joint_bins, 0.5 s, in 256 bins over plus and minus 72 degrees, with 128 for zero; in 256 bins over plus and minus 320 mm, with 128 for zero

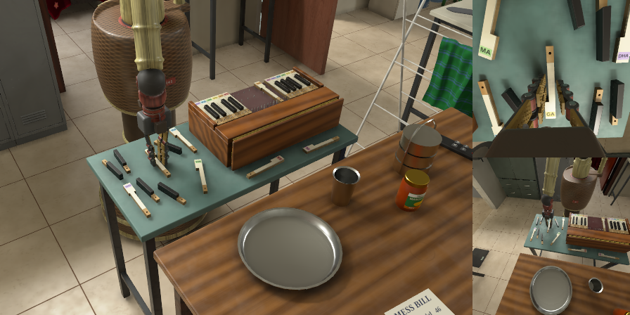R joints 24 33 37 88 0 21 -24, 530 -227 27, 1 -1 -100, 0 -100 1, 20. Torso joints 255. Base. Camera 1565 -721 975, -61 47 -64, 59 81 4

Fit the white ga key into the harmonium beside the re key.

128 128 128 128 129 129 127 0 128 128 128 128
